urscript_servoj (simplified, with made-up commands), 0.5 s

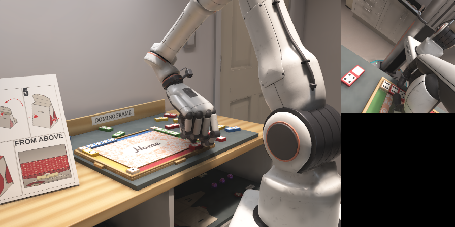R joints 34 21 105 -44 112 134, 357 -261 32, -1 0 -100, -92 38 1, 9, tips 24 44 155, 25 86 157, 9 64 89, -14 60 80, -31 59 72. Torso joints 449. Base. Camera 50 648 372, 39 -89 -24, -92 -40 -2
servoj([0.5953, 0.3582, 1.8272, -0.7610, 1.9463, 2.3461])
rq_move(238)
set_thumb([0.024, 0.044, 0.155])
set_index([0.025, 0.086, 0.157])
set_middle([0.009, 0.064, 0.089])
set_ring([-0.014, 0.060, 0.080])
set_little([-0.031, 0.059, 0.072])
set_torso([0.449])
set_base([0.000, 0.000, 0.0000])

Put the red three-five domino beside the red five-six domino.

servoj([0.5549, 0.3936, 1.6996, -0.9691, 1.9839, 2.1312])
rq_move(222)
set_thumb([0.024, 0.039, 0.155])
set_index([0.024, 0.093, 0.157])
set_middle([0.009, 0.062, 0.098])
set_ring([-0.014, 0.057, 0.091])
set_little([-0.030, 0.056, 0.081])
